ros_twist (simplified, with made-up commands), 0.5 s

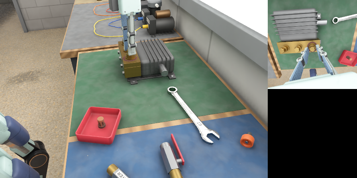R 520 -85 973, 0 0 -100, -18 -98 0, 32. Base. Camera 200 -681 1275, 39 71 -58, 86 -51 -6

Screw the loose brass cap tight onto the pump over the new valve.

twist: {linear: {x: 0.000, y: 0.000, z: 0.000}, angular: {x: 0.00, y: 0.00, z: 0.00}}
gripper: {position: 0.000}
cmd_vel: {linear: {x: 0.000, y: 0.000}, angular: {z: 0.000}}
